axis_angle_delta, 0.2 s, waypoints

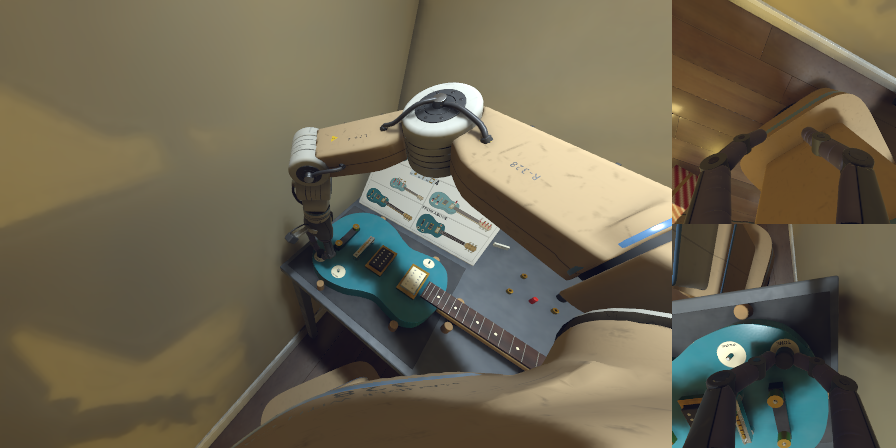R 440 -108 826, -1 0 -100, 94 33 -1, 17, tips 0 -17 146, 0 17 146. L 50 331 430, 0 0 -100, 84 -54 0, 40, tips 0 28 146, 0 -28 147. Base. Head -20 49. Camera 96 -25 1343, 62 -23 -75, -34 -94 0

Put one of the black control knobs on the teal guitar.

right position: 0.0 0.0 -0.6; gripper: 0.2; thumb: 0.0 1.3 -0.6; index: 0.0 -1.7 -0.7
left position: 0.0 0.0 0.0; rotation: 1.00 -0.03 -0.03 0.1; gripper: 4.0; thumb: 0.0 0.0 0.0; index: 0.0 0.0 0.0
base: 0.0 0.0 0.0
